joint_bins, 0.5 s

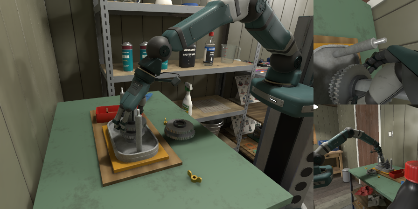R joints -19 49 67 31 -36, 735 224 897, 13 -33 -94, 67 73 -16, 65, tips 15 7 125, 25 86 125, 7 86 125. Torso joints 566. Camera 716 764 1176, -11 -92 -38, -99 12 1

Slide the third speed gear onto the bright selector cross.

128 132 129 124 128 132 127 118 130 128 133 129 128 133 129 128
